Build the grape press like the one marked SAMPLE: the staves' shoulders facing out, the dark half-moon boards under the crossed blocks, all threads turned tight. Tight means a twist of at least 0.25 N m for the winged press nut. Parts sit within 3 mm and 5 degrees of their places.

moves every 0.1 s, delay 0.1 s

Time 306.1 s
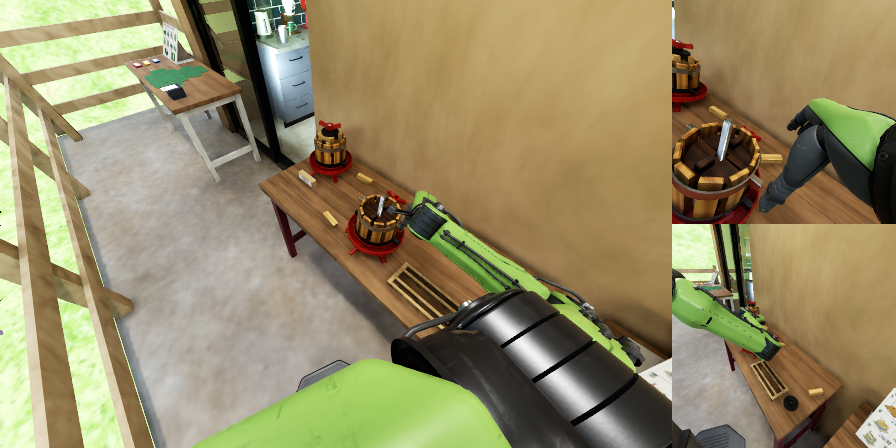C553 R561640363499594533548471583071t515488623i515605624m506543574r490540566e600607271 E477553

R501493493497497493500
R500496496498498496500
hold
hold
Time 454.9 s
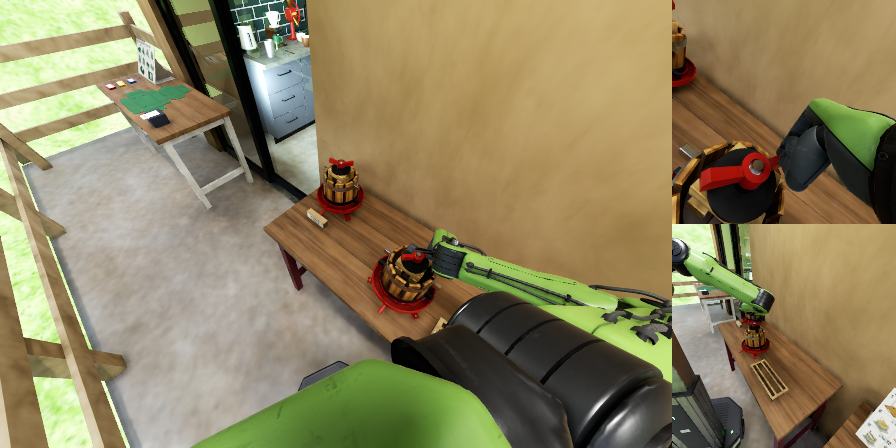C553 R577660339503599516553485583000t521544580i517550625m506544574r490540566e613590262 E477553

R501500491500504501500
R500500490499504501500
R499500490499504501500
R498500489499504501500
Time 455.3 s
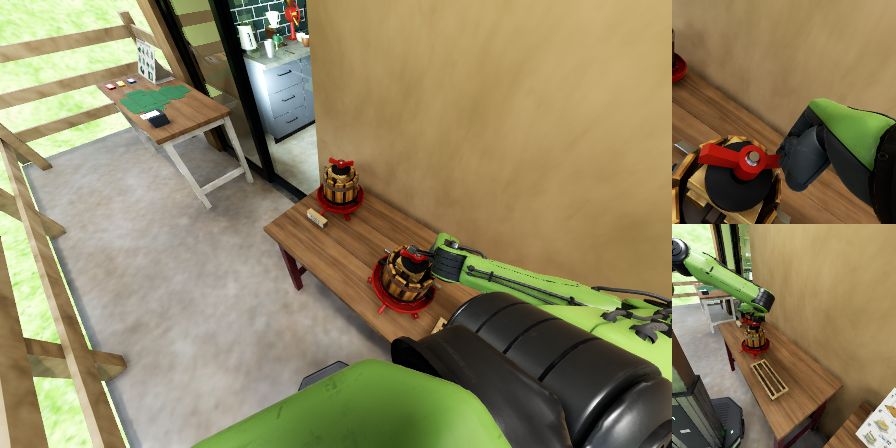C553 R578660335503599515559486580000t521544580i517549625m506544574r490540566e614590261 E477553

R498500488499504501500i499503501
R496500488499503501500
R495500488498502501500
R494500488
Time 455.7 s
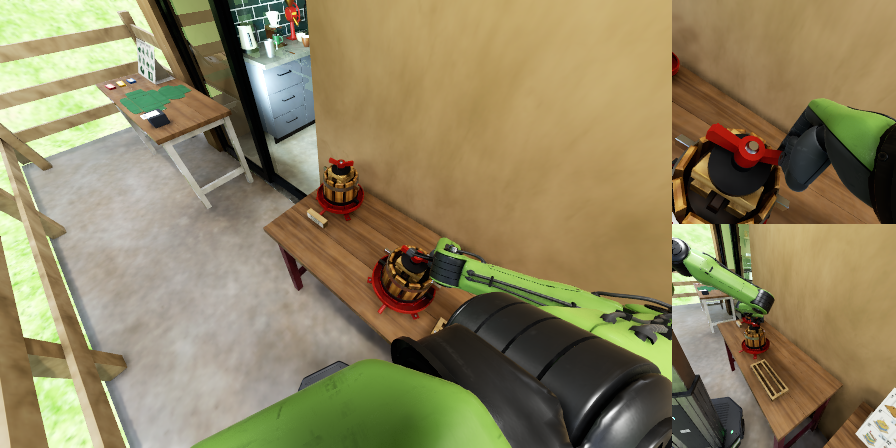C553 R577660331503599514563488577000t521544580i516554626m506544574r490540566e614591259 E477553

R494500489499500501500
Ri500495499
R498500496i501492498
Ri501490498
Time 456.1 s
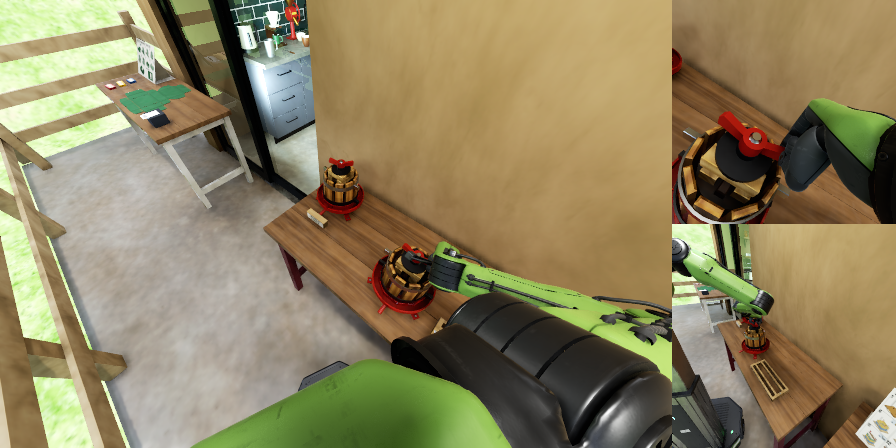C553 R575660328502599513563489577000t521544580i515558627m506544574r490540566e613591258 E477553

Ri502489497
R498500497i502488497
R496500495499499500500i502489497
R494499493i502488496
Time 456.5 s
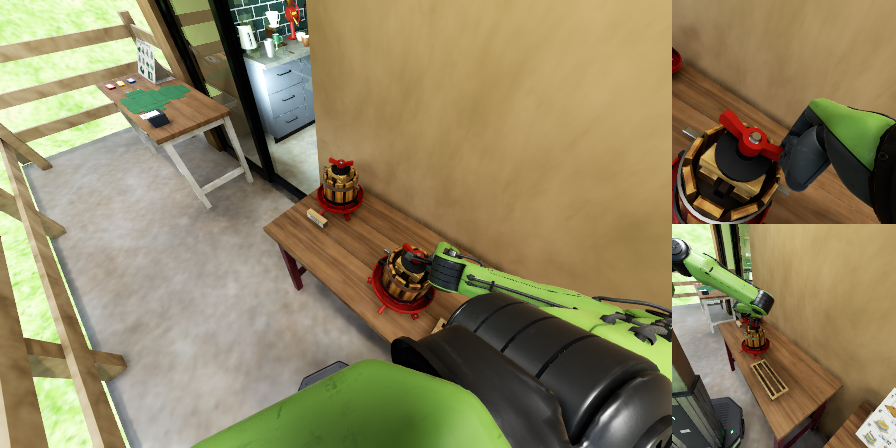C553 R575660328502599512563490577000t521544580i516555627m506544574r490540566e613591258 E477553

Ri502487496
R496499495500499501500i502484495
Ri502481494
Ri503480494
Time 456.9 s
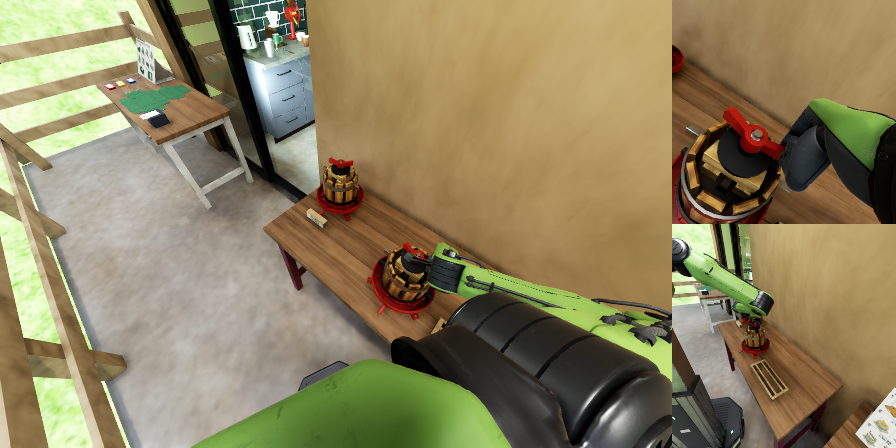C553 R574660327501599512562490578000t521544580i515558627m506544574r490540566e613591257 E477553

R498498498500500500500i503480493
R502494502502500498500i503480493
R505487507503501497500i504478492
R504480506504500496500i504480492
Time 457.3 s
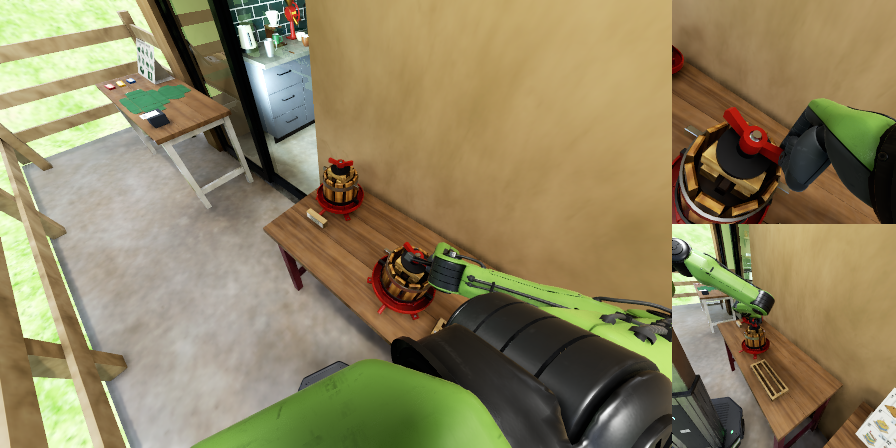C553 R575659328502599513563489577000t521544580i517548624m506544574r490540566e614588260 E477553

R501476504504499496500i503485493
R498476502504498496500i502492496
R497477502503499496500i499504502
R494476500501503494500i498508503
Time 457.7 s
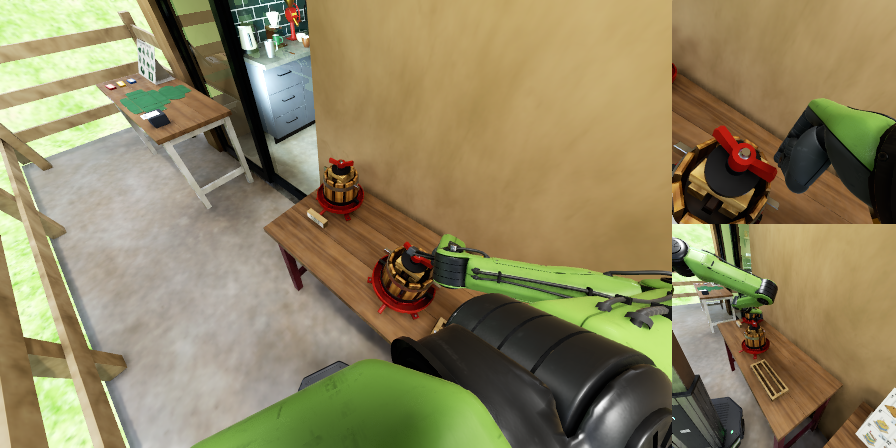C553 R576650330508598519561481577000t521543581i519538620m506544574r490540566e617577270 E477553

R491474496499507493500
R487475491497508494500i499504502
R484477489495506496500i499504501
R484483490494504498500i500502501
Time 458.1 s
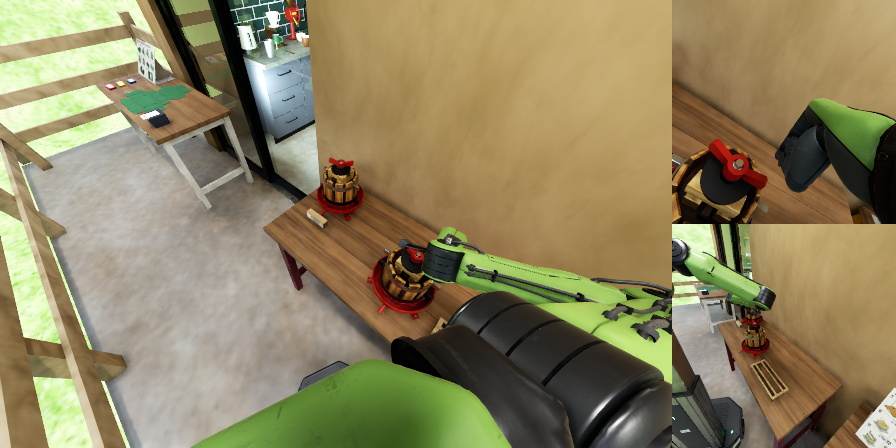C553 R573640328517597516565477572000t521544580i518546624m506544574r490540566e610595264 E477553

R487489493494502499500i500501501
R493494496496501500500
R497498498
hold
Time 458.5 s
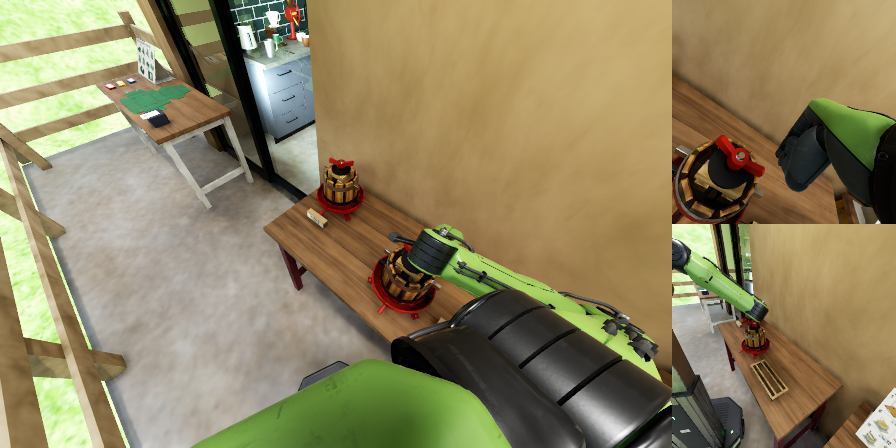C553 R568636325519598508567481572000t521544580i518547624m506544574r490540566e605604264 E477553

hold
Ri499502501
Rt500500507i499510503m500500504r500500501
Rt498492529i498528505m499503521r500498513
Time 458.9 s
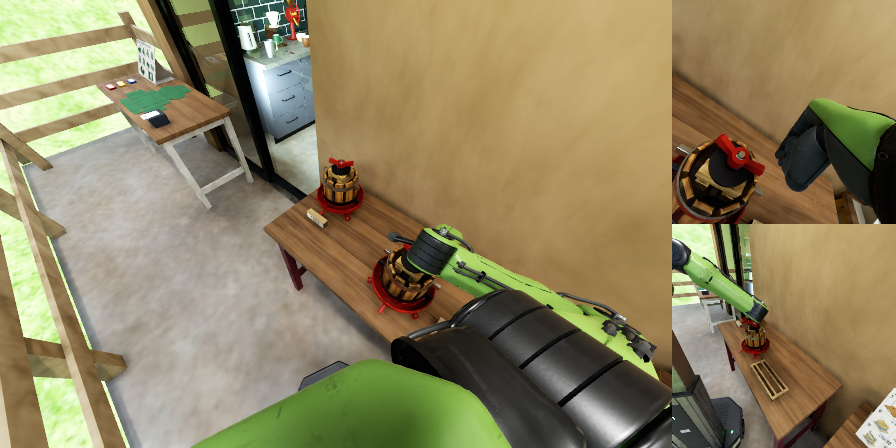C553 R568636325518598508567481572000t521544581i517547624m506544574r490540566e605604264 E477553

Rt495468542i501544502m498525542r499507537
Rt495451535i503543499m498548544r498544553
Rt496452516i505534495m499558529r498561542
Rt499473502m500534511r499553519
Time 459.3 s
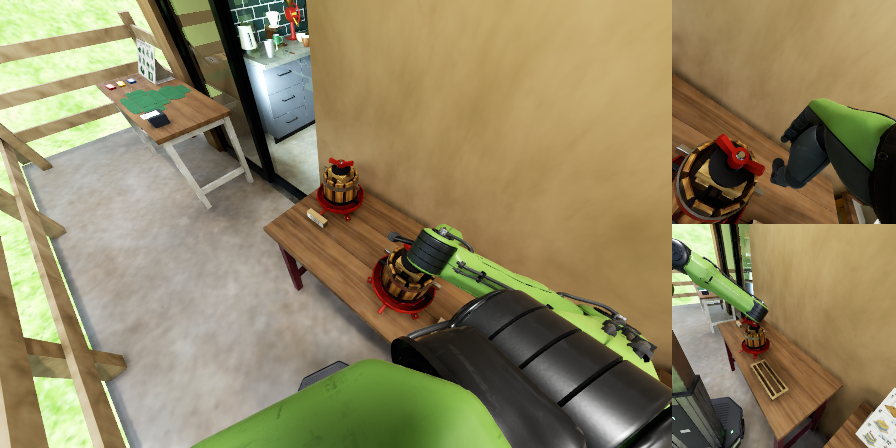C553 R568636325518598508567481572060t516509625i518592628m504575621r488560615e605604264 E477553

Rt499488498m500518500r500531501
Rt500495499m500508500r500514498
Rm500507499
hold
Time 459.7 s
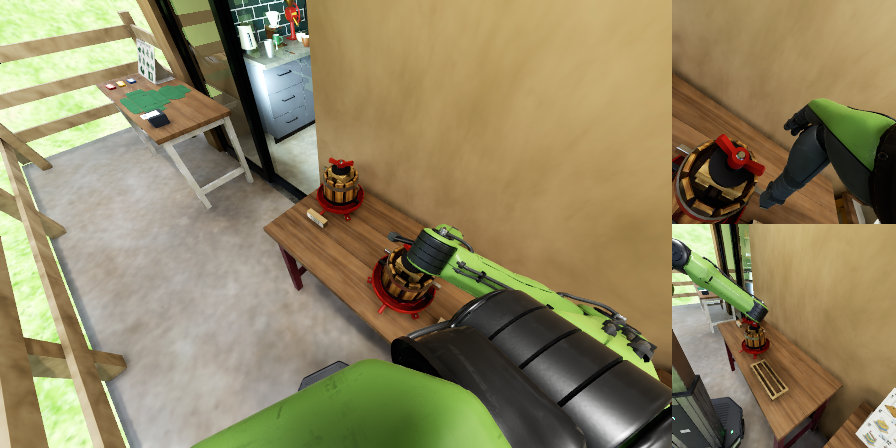C553 R568636325518598508567481572096t515489623i521602625m504604625r488605622e605604264 E477553

hold
hold
hold
hold
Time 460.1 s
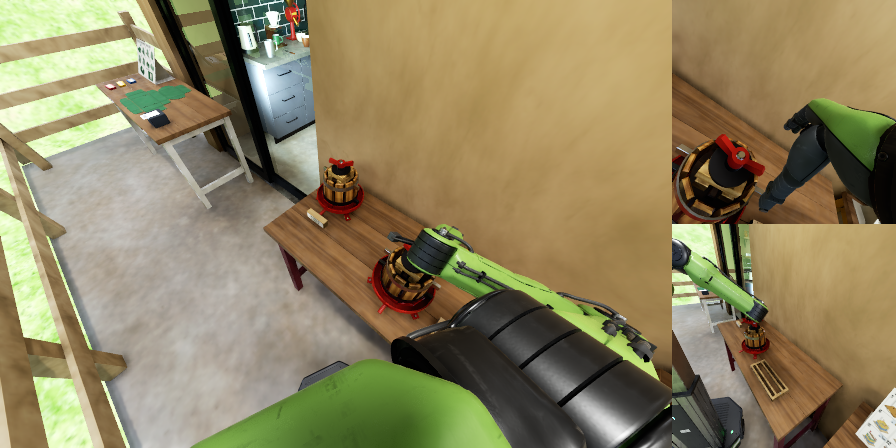C553 R568636325518598508567481572096t515488623i521603625m504607625r488607622e605604264 E477553

hold
hold
hold
hold
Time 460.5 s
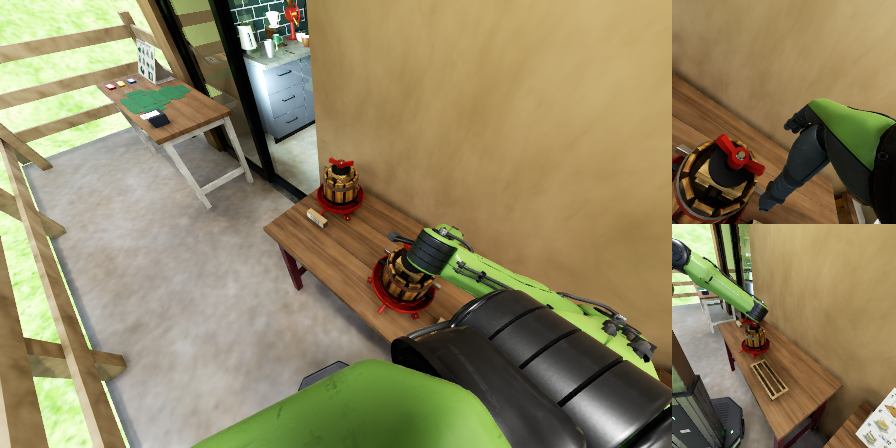C553 R568636325518598508567481572096t515488623i521603625m504607625r488607622e605604264 E477553

done
